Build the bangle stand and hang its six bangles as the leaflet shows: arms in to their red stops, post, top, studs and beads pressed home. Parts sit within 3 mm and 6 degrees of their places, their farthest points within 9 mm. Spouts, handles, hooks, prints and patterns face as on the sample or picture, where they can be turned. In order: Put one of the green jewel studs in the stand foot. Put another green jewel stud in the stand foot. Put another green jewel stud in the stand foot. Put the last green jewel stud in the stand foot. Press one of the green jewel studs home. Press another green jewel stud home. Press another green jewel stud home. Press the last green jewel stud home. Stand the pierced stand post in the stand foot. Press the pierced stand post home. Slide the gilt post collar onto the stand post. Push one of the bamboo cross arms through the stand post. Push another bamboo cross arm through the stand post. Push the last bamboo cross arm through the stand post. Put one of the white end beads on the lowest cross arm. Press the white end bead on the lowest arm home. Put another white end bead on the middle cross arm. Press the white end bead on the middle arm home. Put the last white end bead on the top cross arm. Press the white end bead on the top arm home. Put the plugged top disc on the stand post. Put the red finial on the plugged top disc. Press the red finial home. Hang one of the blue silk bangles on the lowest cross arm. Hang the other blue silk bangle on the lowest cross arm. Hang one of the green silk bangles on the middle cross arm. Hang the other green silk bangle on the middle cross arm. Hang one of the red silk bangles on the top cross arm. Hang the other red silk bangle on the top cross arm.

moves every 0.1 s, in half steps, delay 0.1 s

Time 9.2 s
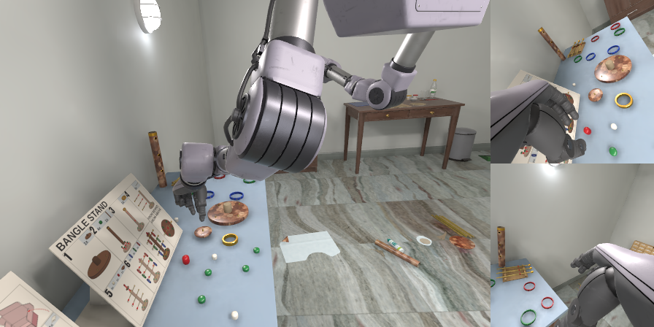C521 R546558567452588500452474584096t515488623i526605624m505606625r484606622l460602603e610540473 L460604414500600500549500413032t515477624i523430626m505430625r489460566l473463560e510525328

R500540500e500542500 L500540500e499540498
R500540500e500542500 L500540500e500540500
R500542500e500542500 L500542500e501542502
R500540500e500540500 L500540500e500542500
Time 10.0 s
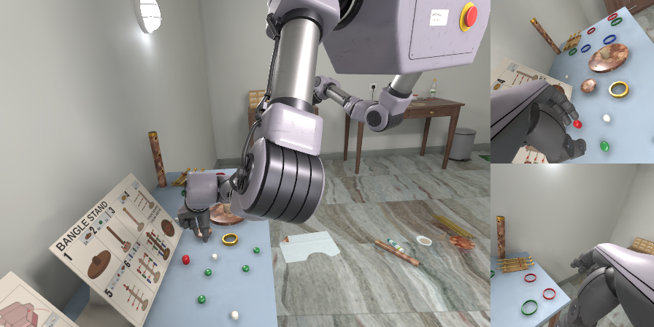C521 R546575567452588500452474584096t515488623i526605624m505606625r484606622l460602603e610558473 L460622414500600500549500413032t515477624i523430626m505430625r489460566l473463560e510543328

R500540500e500542500 L500540500e500542500
R500542500e500542500 L500542500e500542500
R500540500e500542500 L500540500e500540500
R500542500e500542500 L500542500e500542500
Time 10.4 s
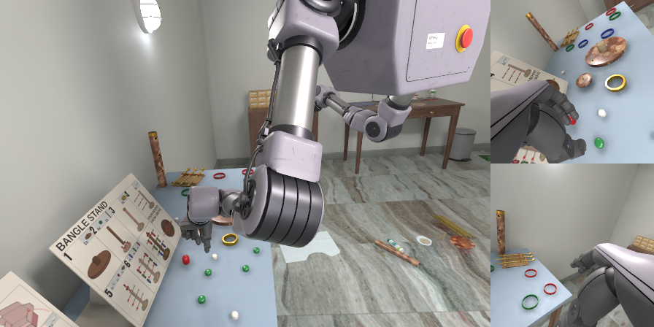C521 R546584567452588500452474584096t515488623i526605624m505606625r484606622l460602603e610567473 L460631414500600500549500413032t515477624i523430626m505430625r489460566l473463560e509552328

R500542500e500542500 L500542500e500542500
R500542500e500542500 L500542500e500542500
R500536500e500542500 L500536500e497538497
R500526500e499540503 L500526500e492532492
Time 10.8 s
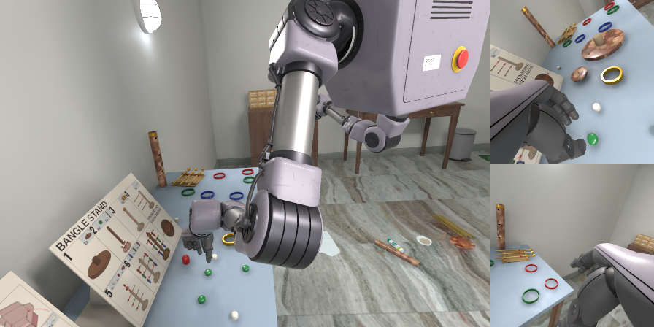C521 R546593567452588500452474584096t515488623i526605624m505606625r484606622l460602603e610576473 L460640415500600500549500413032t515477624i523430626m505430625r489460566l473463560e509561328

R500516500e499526503 L500516500e493520494
hold
hold
hold
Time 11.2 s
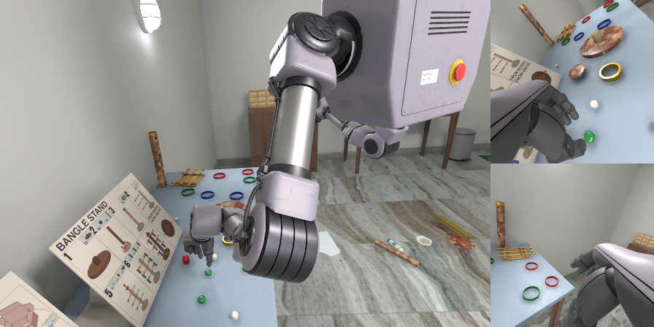C521 R546595567452588500452474584096t515488623i526605624m505606625r484606622l460602603e609580474 L460642415500600500549500413032t515477624i523430626m505430625r489460566l473463560e508564327

hold
L500508500
L500516500
L501528502
L501538502
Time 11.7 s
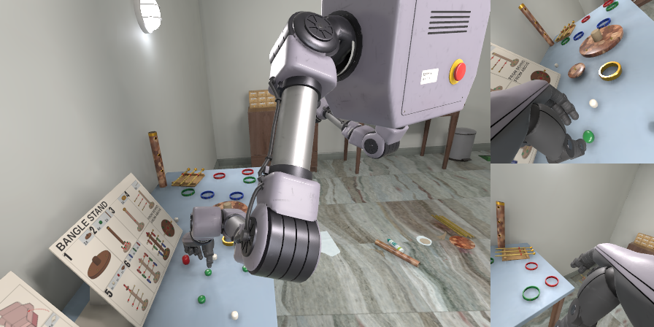C521 R546595567452588500452474584096t515488623i526605624m505606625r484606622l460602603e609580474 L460644414500600500549500413032t515477624i523430626m505430625r489460566l473463560e510566329

L501538502
L500534500
L500528500
L500522500t500499500i500503500m500502500
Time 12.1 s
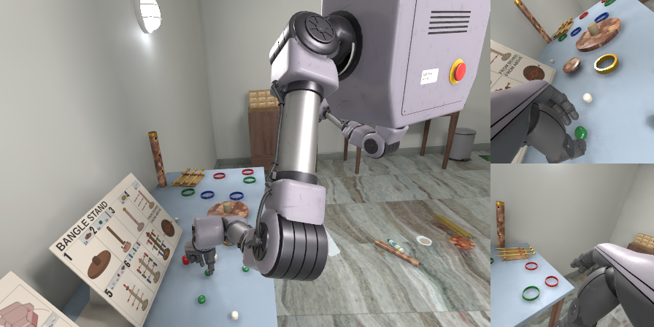C521 R546595567452588500452474584096t515488623i526605624m505606625r484606622l460602603e609580474 L460652415500600500549500413032t515477624i523430626m505430625r489460566l473463560e513570333

L500516500t500496500i499506500m500505500
L500508500i499507499m500505500
L500504500t500496500i499507499m500505500
Lt500496500i499506500m500505500
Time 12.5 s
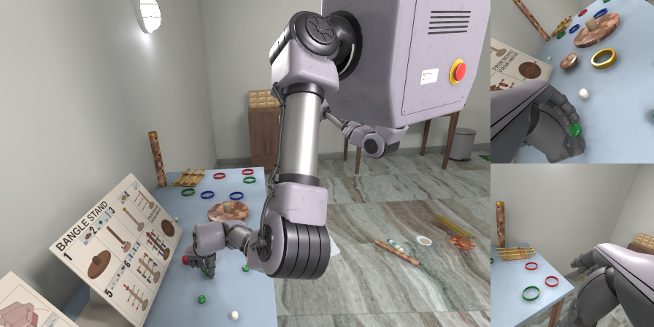C521 R546595567452588500452474584096t515488623i526605624m505606625r484606622l460602603e609580474 L460655415500600500549500413023t515473624i522436625m505435625r489460566l473463560e514571335

Lm500505500
Lt500496500i500504500m500505500
Lt500501500i500500499m500505500
L499496498t500495499i500503499m500502499
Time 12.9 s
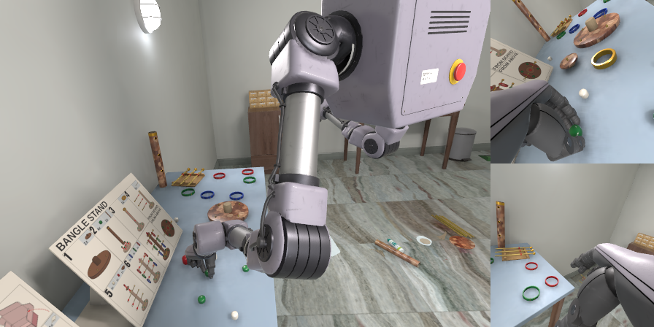C521 R546595567452588500452474584096t515488623i526605624m505606625r484606622l460602603e609580474 L460654415500600500549500413017t515472625i522440626m505440626r489460566l473462560e514571335

L501490502500502500500t501487496i499507498m500505497r500500498l500500498
L500478520500504500500t502479494i499510497m500507496r500500497
L496470543500508500500t501484495i499508497m500506497l500500497
L494466572500512500500i499509497m500507497r500500497
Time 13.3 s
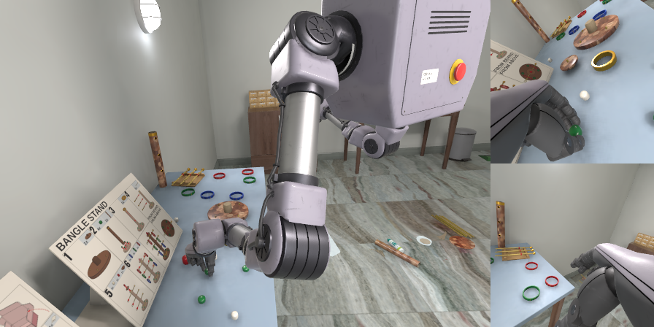C521 R546595567452588500452474584096t515488623i526605624m505606625r484606622l460602603e609580474 L460651418500600500547500412015t515470624i521441625m505440625r489460563l473462558e513571336

L495466591500516500500t501485496r500500497l500500498
L495468602500518500500t501484496l500500498
L493472603500518500500t502484495m500508497r500500497l500500498
L492474605500520500500t502483495i499509497l500500498
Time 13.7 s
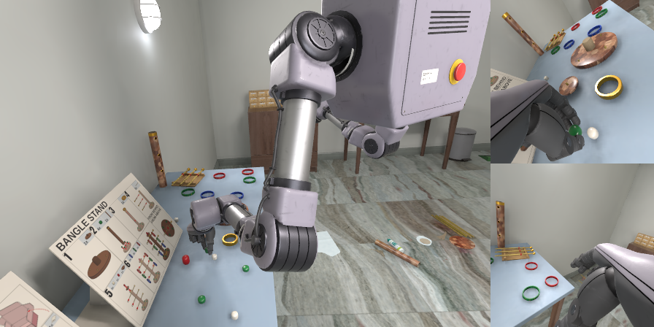C521 R546595567452588500452474584096t515488623i526605624m505606625r484606622l460602603e609580474 L458644437500600500536500407015t515470624i521442625m505440625r489460560l473462556e511580352

L495478606502522499500i499510497r500499497l500499498
L497482606502524499500t502482494m500508496l500499498
L496486604499524498500i499510496l500499498
L497488606500524500500t502481494i499511496m500509496r500499499l500499498
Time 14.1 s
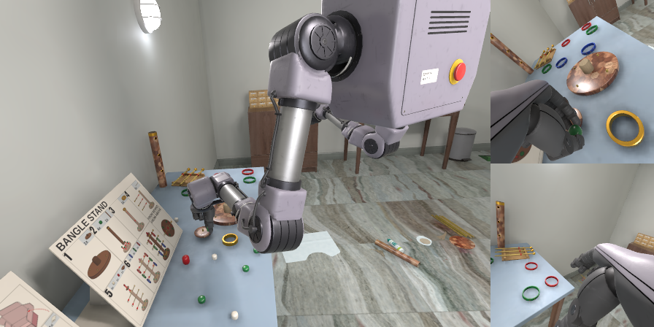C521 R546595567452588500452474584096t515488623i526605624m505606625r484606622l460602603e609580474 L457640460500600500520500402014t515470624i521442626m505440625r488459557l473462553e509586375

L498492607500524500500t502479493i499512495m500510495
L499496605500522500500r500499499l500499499
L498498609500520500500m500510496r500499499l500499499
L500502608500512500500i499511496
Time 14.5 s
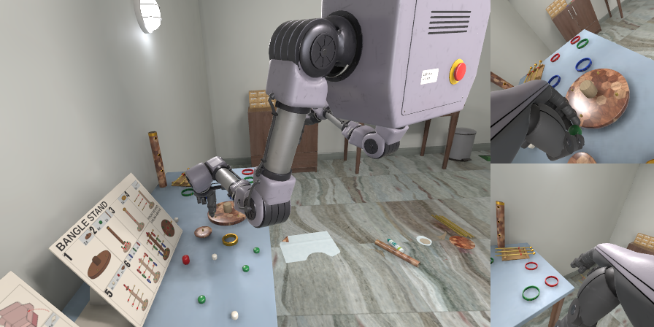C521 R546595567452588500452474584096t515488623i526605624m505606625r484606622l460602603e609580474 L457639483500600500503500400014t515470624i521442625m505441625r488458556l472460551e506584400

L502504608501506502500
L503506601501502502500
L505504594
L504502570
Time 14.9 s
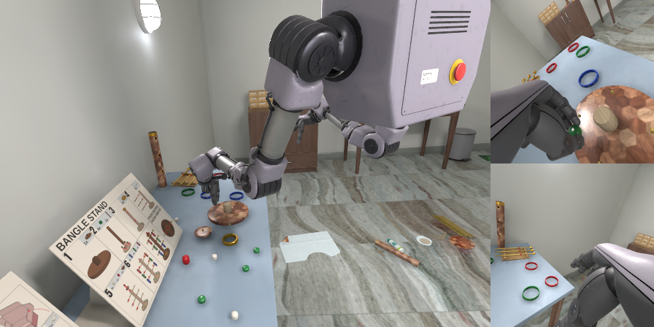C521 R546595567452588500452474584096t515488623i526605624m505606625r484606622l460602603e609580474 L457640505500600500498500400014t515470624i521442625m505440625r488457556l472460551e504576422

L503502544
L501504519
Lt501486496i499508497m500507497
L500500500
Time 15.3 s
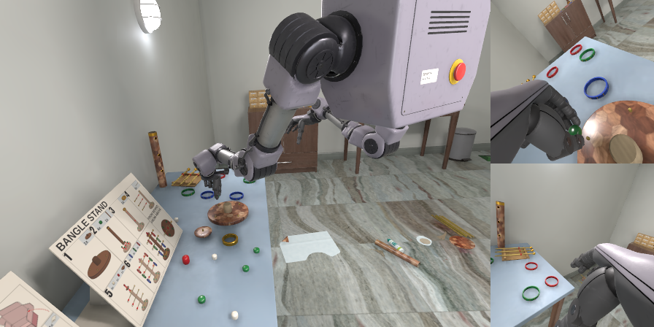C521 R546595567452588500452474584096t515488623i526605624m505606625r484606622l460602603e609580474 L457640514500600500498500400014t515470624i521442625m505440625r488457556l472460551e503572429

hold
hold
L500506500
L500514500
L502524499
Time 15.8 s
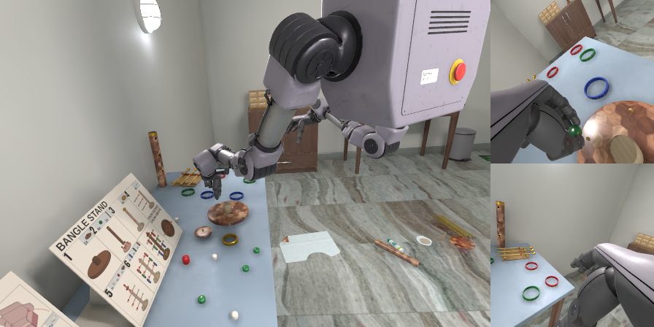C521 R546595567452588500452474584096t515488623i526605624m505606625r484606622l460602603e609580474 L457641514500600500498500400014t515470624i521442625m505440625r488457556l472460551e503572429

L502532499
L502530499
L500524500
L500518500
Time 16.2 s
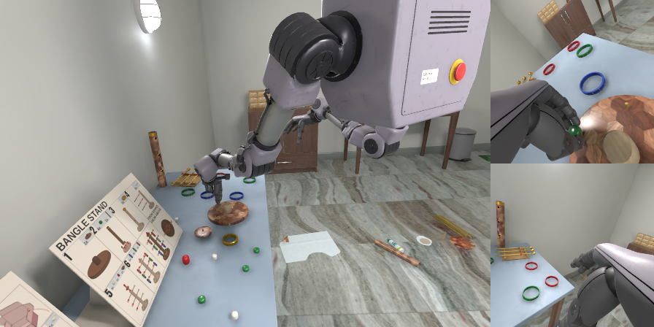C521 R546595567452588500452474584096t515488623i526605624m505606625r484606622l460602603e609580474 L458647514500600500498500400014t515470624i521442625m505440625r488457556l472460551e502570431

L499516498
L499512498
L500506500
hold
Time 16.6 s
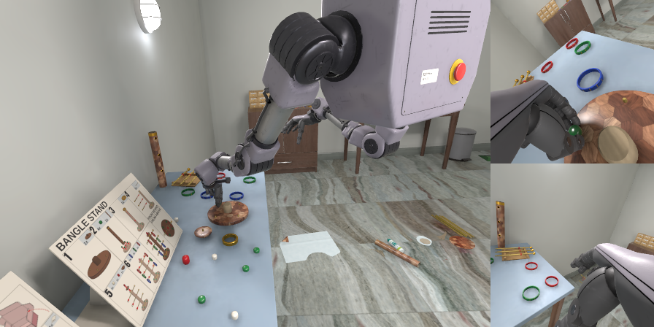C521 R546595567452588500452474584096t515488623i526605624m505606625r484606622l460602603e609580474 L458650513500600500498500400014t515470624i521442625m505440625r488457556l472460551e501569432

hold
Lt501492498i500504499m500503499
L500502500t500501500i500501500m500501500
Li500499500m500499500
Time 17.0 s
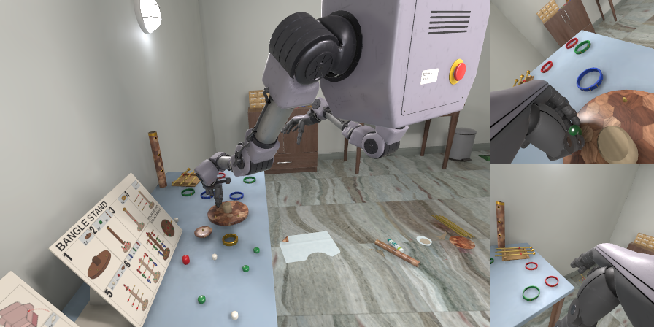C521 R546595567452588500452474584096t515488623i526605624m505606625r484606622l460602603e609580474 L458650514500600500498500400015t515471624i521442625m505440626r488457556l472460551e501569432

hold
Lt500500499i500499500m500498500
Lt500501500i500498500
Lt500504500i500495500m500495500
Lm500496500
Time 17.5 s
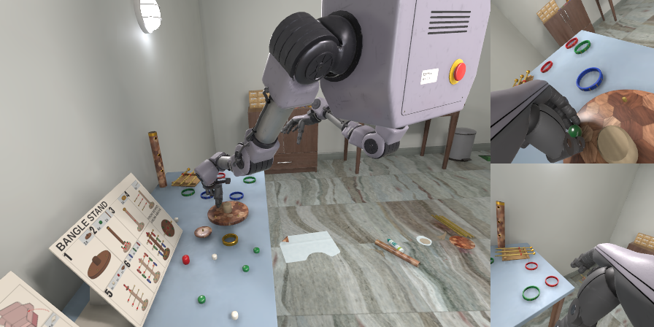C521 R546595567452588500452474584096t515488623i526605624m505606625r484606622l460602603e609580474 L458650513500600500498500400020t515473624i522439625m505438626r488457556l472460551e501569432

Lt500501500i500496500m500496500r500501502l500501502
hold
L500496500t500501500i500495500m500497500r500502505l500501504
L500490500t500501500r500501505l500501505
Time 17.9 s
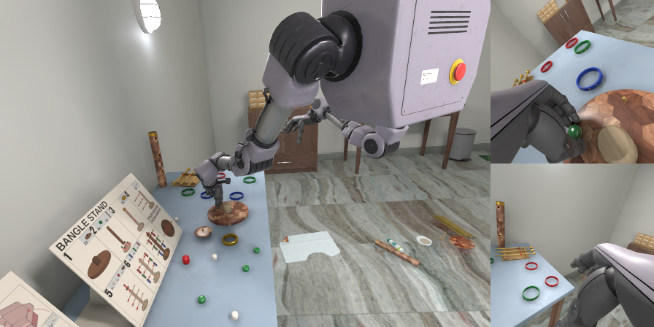C521 R546595567452588500452474584096t515488623i526605624m505606625r484606622l460602603e609580474 L458650513500600500498500400026t515475624i522435625m505434626r488458557l472461552e501569432

L501480493500498500500i500496500m500497500r500501506l500501505
L500470480500492500500t500501500i500498500r500501505l500501504
L502468454500484500500m500498500
L502470428500474500500i500499500r500500502l500500502
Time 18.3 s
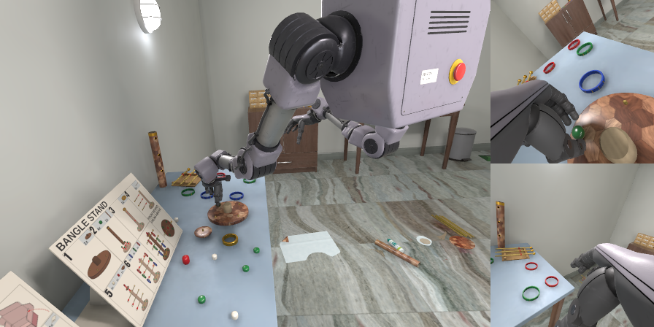C521 R546595567452588500452474584096t515488623i526605624m505606625r484606622l460602603e609580474 L458645511500600500503500400031t515476624i523430625m505430626r489460564l473462558e505576424

L500474409499468498500l500500501
L501476400499464498500r500500501
L498482399500464500500
L498486399500462500500
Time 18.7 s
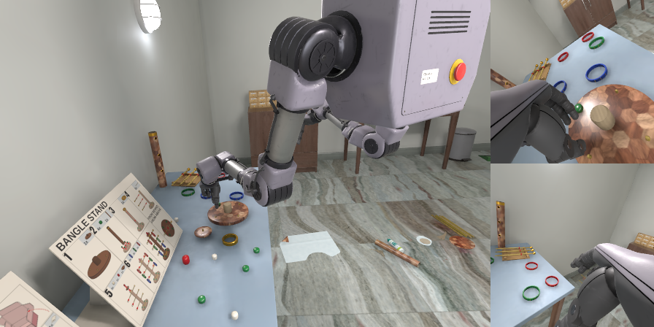C521 R546595567452588500452474584096t515488623i526605624m505606625r484606622l460602603e610580474 L458639492500600500526500403032t515477624i523430625m505429626r489460566l473462559e514585403

L500488398500462500500
L501492400498464501500
L500496398497464499500
L500498398499464498500
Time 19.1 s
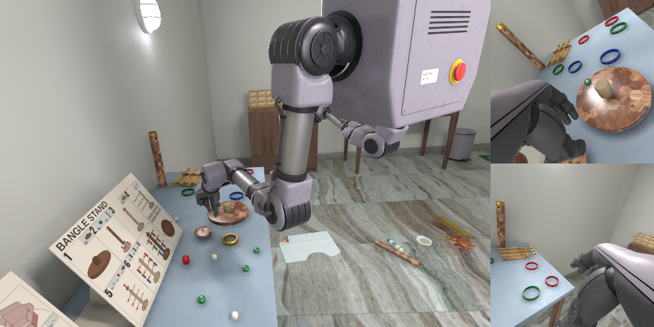C521 R546595567452588500452474584096t515488623i526605624m505606625r484606622l460602603e610580474 L458637470500600500551500414033t515477624i523430625m505429626r489460566l473462559e521588383

L498500399500462500500
L499502400500462500500
L501504400498464501500
L502506402498464501500
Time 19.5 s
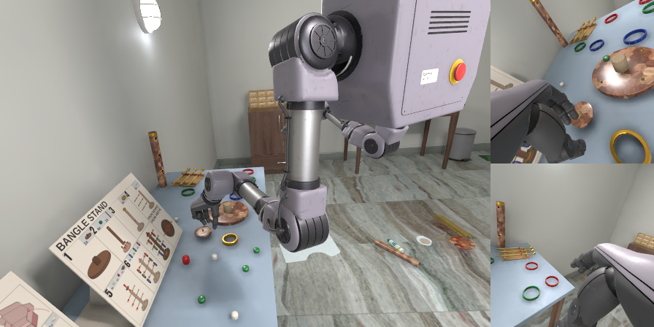C521 R546595567452588500452474584096t515488623i526605624m505606625r484606622l460602603e610580474 L458637448500600501573500432033t515477624i523430625m505429626r489460566l473462559e525585363

L500508402500464500500
L501510400500464500500
L500510398500462500500
L500510402500464500500
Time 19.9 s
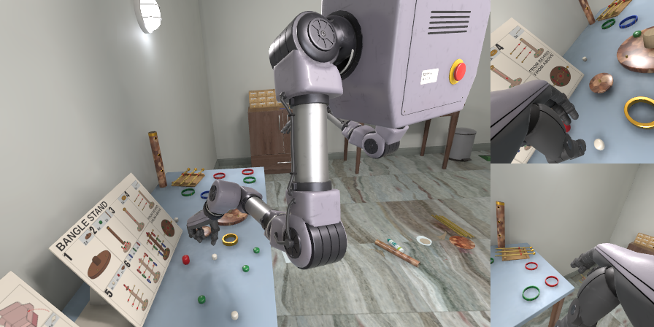C521 R546595567452588500452474584096t515488623i526605624m505606625r484606622l460602603e609580474 L459638426500600500588500453033t515477624i523429625m505429626r489460566l473462559e526579346

L499510400498464501500
L500510398498462501500
L501510400500462500500
L500510409500466500500
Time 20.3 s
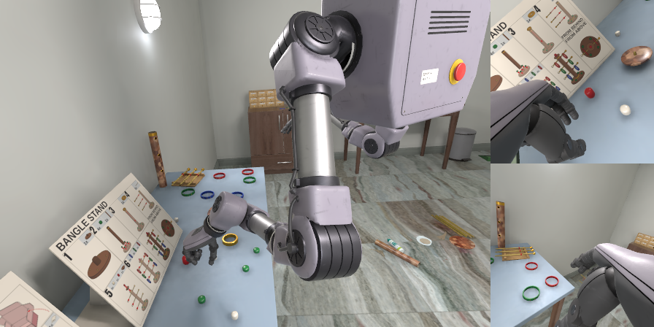C521 R546595567452588500452474584096t515488623i526605624m505606625r484606622l460602603e609580474 L459640405500600500598500480033t515477624i523429625m505429626r489460566l473462559e525569331

L500508424500472500500
L500506448499480498500
L500504470499488498500
L500502489498496501500
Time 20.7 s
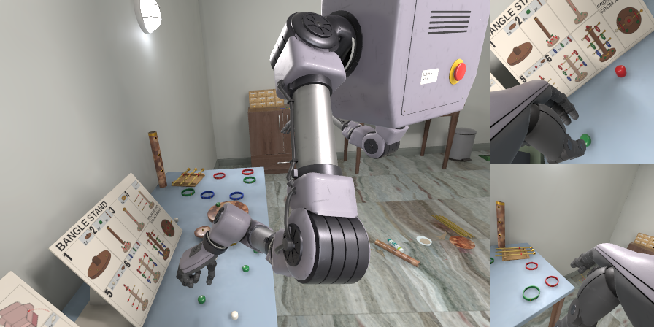C521 R546595567452588500452474584096t515488623i526605624m505606625r484606622l460602603e609580474 L459642390500600501600500498033t515477624i523429625m505429626r489460566l473462559e523563324

hold
L501500502
hold
hold
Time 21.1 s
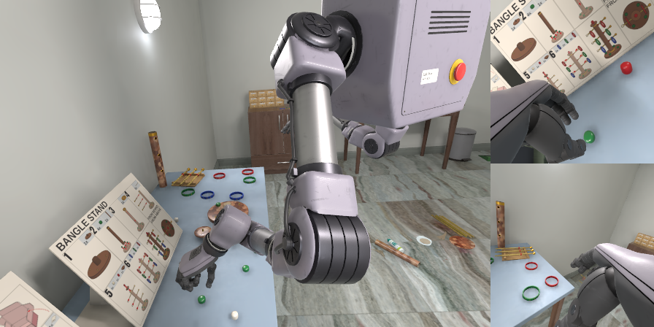C521 R546595567452588500452474584096t515488623i526605624m505606625r484606622l460602603e609580474 L459642389500600500600500499033t515477624i523429625m505429626r489460566l473462559e523563324

L501506502
L501514502
L499528503
L498536501
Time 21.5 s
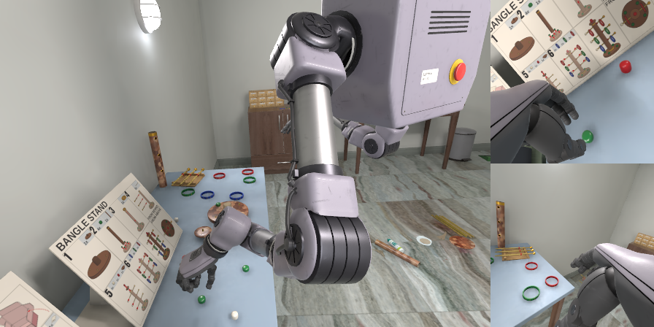C521 R546595567452588500452474584096t515488623i526605624m505606625r484606622l460602603e609580474 L459645390500600500600500499033t515477624i523429625m505429626r489460566l473462559e524565326

L501536502502500499500
L501532502
L500528500
L500520500t500498500i500502500m500503500
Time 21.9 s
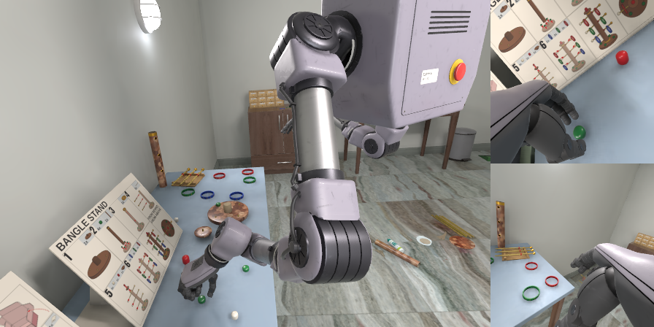C521 R546595567452588500452474584096t515488623i526605624m505606625r484606622l460602603e609580474 L459652390500600500600500499033t515477624i523429625m505429626r489460566l473462559e526568329

L500514500t500495500i499506500m500506500
L500508500
L500504500t500496500i499506500m500506500
Lt500496500i499506500m500506500
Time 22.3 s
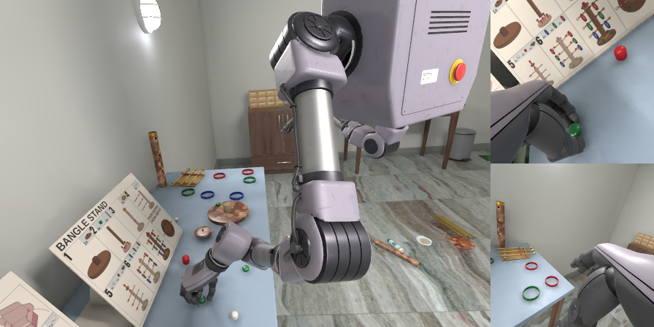C521 R546595567452588500452474584096t515488623i526605624m505606625r484606622l460602603e609580474 L459654390500600500600500499022t515472624i522435626m505436626r489460566l473462559e526569330

Lt500496500i499506500m500506500
Lt500496500i499506499m500506499
Lt500496499i500503499m500503499
L500496500t501487496i500506498m500505497r500499498l500500498
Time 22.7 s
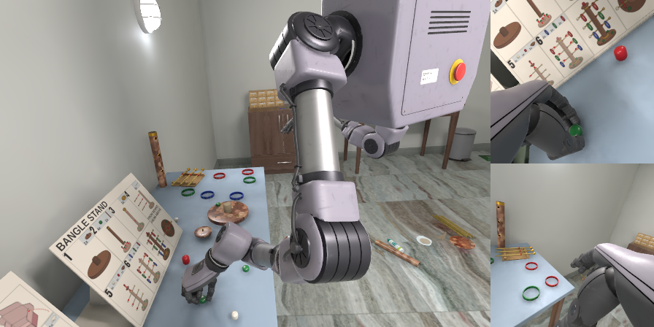C521 R546595567452588500452474584096t515488623i526605624m505606625r484606622l460602603e609580474 L459654390500600500600500499017t515471625i522440626m505440626r489460566l473462559e526569330

L500490504500502500500t502479493i499509497m500508496r500500497
L499482522500506500500t502478492i499510496m500510495l500500497
L499478544500512500500i499512496m500511495r500500497
L499480574500522500500r500500497l500500498
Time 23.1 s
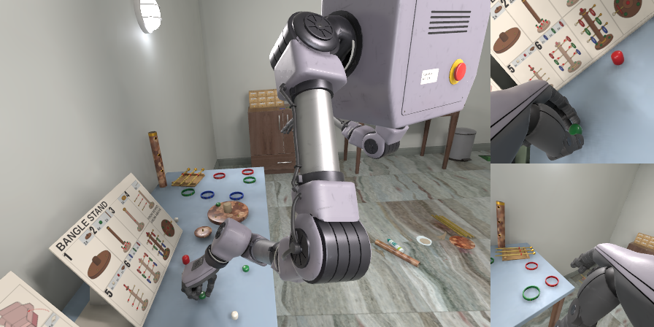C521 R546595567452588500452474584096t515488623i526605624m505606625r484606622l460602603e609580474 L459651395500600500600500494014t515469624i522440625m505440625r489460563l473462556e526570331

L499486594500528500500l500500498
L499486605500532500500r500500497l500500498
L498486609500534500500
L498488607500532500500r500499497l500499498
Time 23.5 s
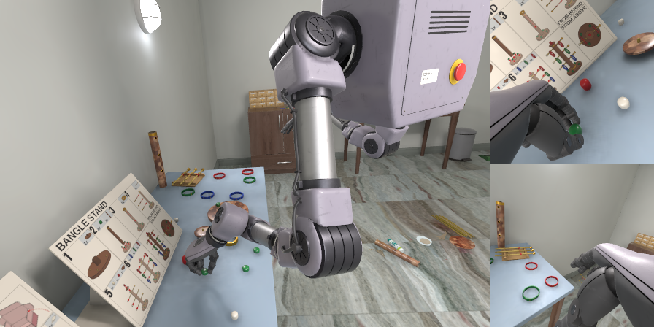C521 R546595567452588500452474584096t515488623i526605624m505606625r484606622l460602603e609580474 L458648416500600500596500471014t515469624i522440626m505440625r489460559l473462554e528578345

L500488607502532499500
L499488605502532499500
L498488607500532500500r500499498l500499498
L498488607500532500500
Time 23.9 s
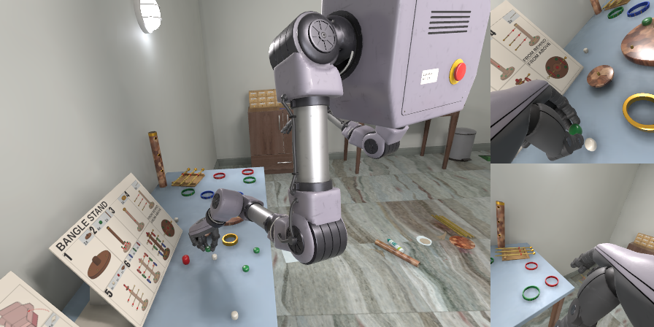C521 R546595567452588500452474584096t515488623i526605624m505606625r484606622l460602603e609580474 L458646439500600500587500450014t515469624i522440626m505440625r488459557l473461552e528585362

L498488607500534500500
L498488603500532500500
L500486607502532499500
L499488605502532499500
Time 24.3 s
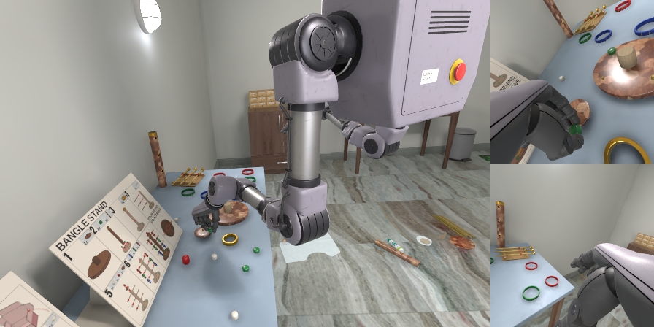C521 R546595567452588500452474584096t515488623i526605624m505606625r484606622l460602603e609580474 L458643462501600500572500430014t515469624i522440626m505440625r488458556l472460551e525588382

L497488606500532500500
L497488601500530500500
L499488594502528499500
L500490572502522499500
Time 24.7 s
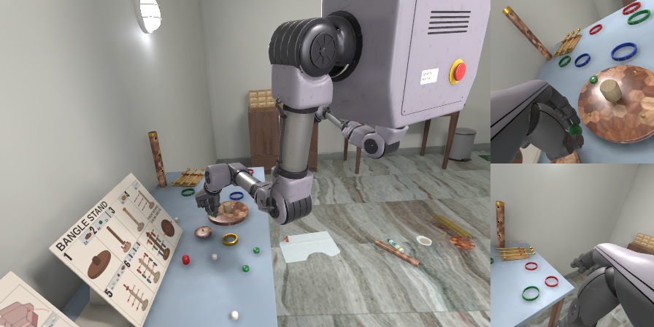C521 R546595567452588500452474584096t515488623i526605624m505606625r484606622l460602603e609580474 L457641484501600500554500416014t515469624i522440626m505440625r488458556l472460551e519586400

L501494543500514500500
L501498517
L500500504
hold
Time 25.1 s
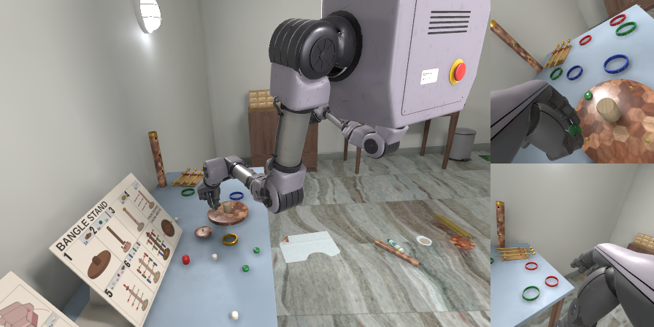C521 R546595567452588500452474584096t515488623i526605624m505606625r484606622l460602603e609580474 L457640490501600500549499413014t515469624i522440626m505440625r488458556l472460551e517585406

hold
L500506500
L499516498
L499526498
L501532497
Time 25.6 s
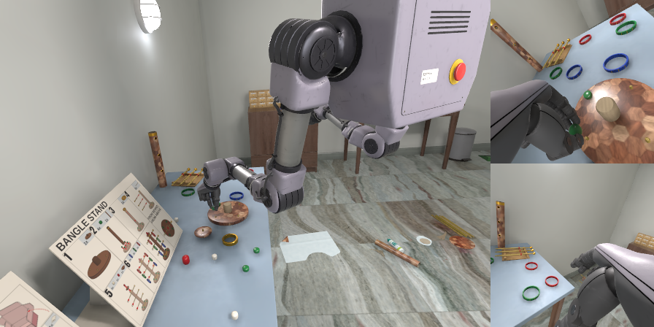C521 R546595567452588500452474584096t515488623i526605624m505606625r484606622l460602603e609580474 L457642490501600500549500413014t515469624i522440626m505440625r488458556l472460551e517585406

L502530499
L502524499
L500520500
L500516500
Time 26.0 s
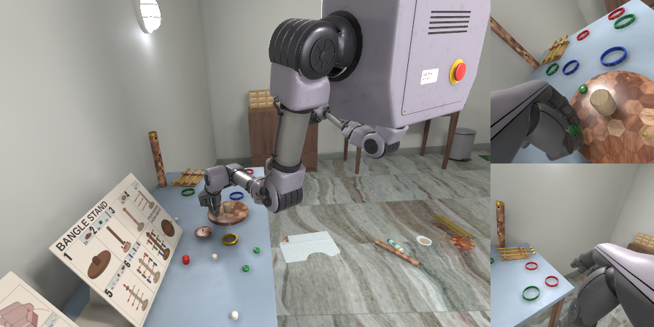C521 R546595567452588500452474584096t515488623i526605624m505606625r484606622l460602603e609580474 L457648490501600500549500413014t515469624i522440626m505440625r488458556l472460551e517585406

L500512500
L500508500
hold
hold
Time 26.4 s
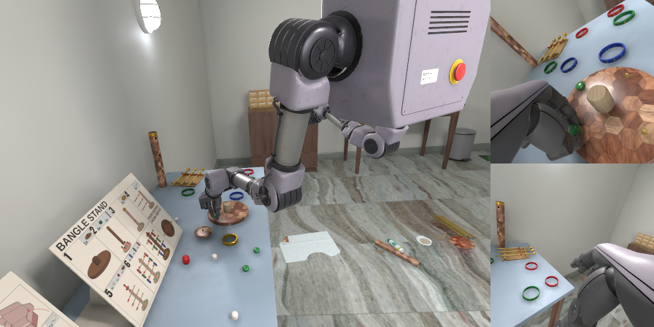C521 R546595567452588500452474584096t515488623i526605624m505606625r484606622l460602603e609580474 L457650490501600500549500413014t515469624i522440626m505440625r488458556l472460551e517585407

Lt501485496i499509497m500508497r500499500l500499500
Lt500495499i500503499m500503499l500499500
Lt500501500i500499500m500499500r500501500l500501500
Lr500501500l500501500
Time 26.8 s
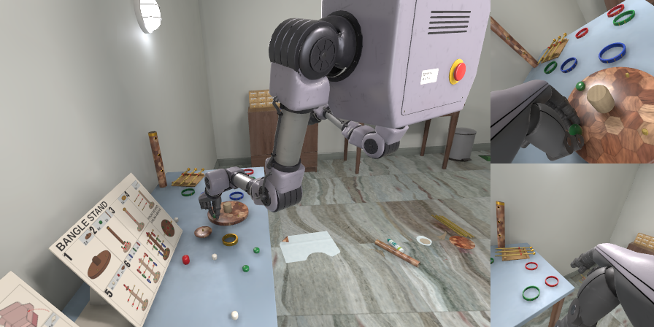C521 R546595567452588500452474584096t515488623i526605624m505606625r484606622l460602603e609580474 L457650490501600500549500413016t515471624i522440626m505439626r488458556l472460551e517585407

Li500499500m500499500
Lt500500499i500499500m500499500
Lt500502500i500497500m500497500
Lt500504500i500496500m500496500
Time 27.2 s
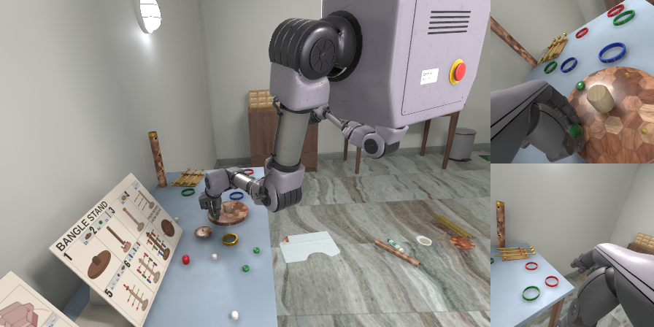C521 R546595567452588500452474584096t515488623i526605624m505606625r484606622l460602603e609580474 L457650490501600500549500413019t515472624i522438626m505437626r488458556l472461551e517585407

Lt500503500
Lt500501500i500497500m500498500r500501504l500501504
Li500497500m500498500r500501507
L500494500t500501501i500497500m500497500r500501508l500501506
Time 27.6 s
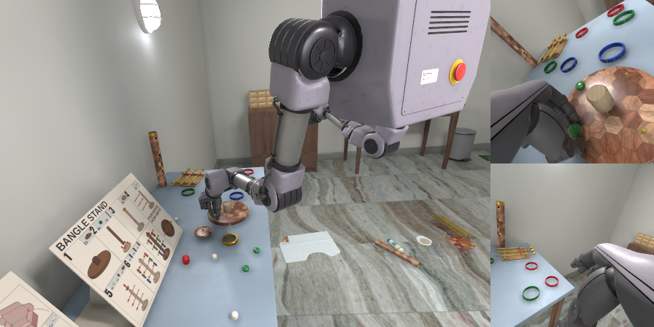C521 R546595567452588500452474584096t515488623i526605624m505606625r484606622l460602603e609580474 L457650490501600500549500413026t515474624i522433626m505434626r489459559l473462554e517585407

L499486498r500501506l500501505
L503476488500502500500t500503500i500497499m500497499
L505470472500504500500i500498500r500500502
L512474445500506500500l500500501
